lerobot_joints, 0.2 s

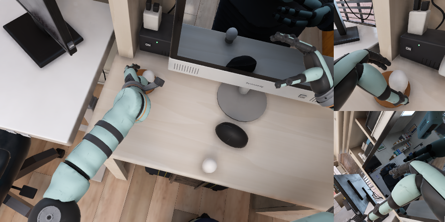R joints 3 74 51 142 62 -39 135, 468 -284 343, 54 84 5, 81 -54 24, 81, tips 13 -10 103, 18 89 104, 3 90 105. L joints 108 28 -81 70 -142 50 -82, 716 -115 60, 14 -64 -75, -98 -20 0, 70, tips 13 2 105, 18 -80 105, 3 -80 105. Torso joints 93. Camera 355 75 743, 30 -25 -92, -52 -85 6
{"right_j1.pos": 3.2, "right_j2.pos": 73.5, "right_j3.pos": 51.4, "right_j4.pos": 142.0, "right_j5.pos": 62.5, "right_j6.pos": -39.0, "right_j7.pos": 134.9, "right_grip.pos": 100, "right_thumb_x.pos": 12.6, "right_thumb_y.pos": -10.3, "right_thumb_z.pos": 103.3, "right_index_x.pos": 17.8, "right_index_y.pos": 89.0, "right_index_z.pos": 104.3, "right_middle_x.pos": 3.4, "right_middle_y.pos": 89.6, "right_middle_z.pos": 105.3, "left_j1.pos": 107.9, "left_j2.pos": 28.2, "left_j3.pos": -81.2, "left_j4.pos": 69.6, "left_j5.pos": -142.3, "left_j6.pos": 50.4, "left_j7.pos": -82.4, "left_grip.pos": 87, "left_thumb_x.pos": 12.7, "left_thumb_y.pos": 1.9, "left_thumb_z.pos": 104.5, "left_index_x.pos": 17.7, "left_index_y.pos": -80.5, "left_index_z.pos": 105.4, "left_middle_x.pos": 3.1, "left_middle_y.pos": -80.4, "left_middle_z.pos": 105.2, "t1.pos": 93.4}

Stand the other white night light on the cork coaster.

{"right_j1.pos": 3.2, "right_j2.pos": 73.5, "right_j3.pos": 51.4, "right_j4.pos": 142.1, "right_j5.pos": 62.5, "right_j6.pos": -39.1, "right_j7.pos": 135.0, "right_grip.pos": 100, "right_thumb_x.pos": 12.6, "right_thumb_y.pos": -10.3, "right_thumb_z.pos": 103.3, "right_index_x.pos": 17.8, "right_index_y.pos": 89.0, "right_index_z.pos": 104.3, "right_middle_x.pos": 3.4, "right_middle_y.pos": 89.6, "right_middle_z.pos": 105.3, "left_j1.pos": 109.2, "left_j2.pos": 34.2, "left_j3.pos": -80.7, "left_j4.pos": 77.0, "left_j5.pos": -140.3, "left_j6.pos": 51.9, "left_j7.pos": -83.8, "left_grip.pos": 87, "left_thumb_x.pos": 12.8, "left_thumb_y.pos": 2.9, "left_thumb_z.pos": 104.5, "left_index_x.pos": 17.6, "left_index_y.pos": -80.8, "left_index_z.pos": 105.4, "left_middle_x.pos": 3.1, "left_middle_y.pos": -80.1, "left_middle_z.pos": 105.1, "t1.pos": 93.4}
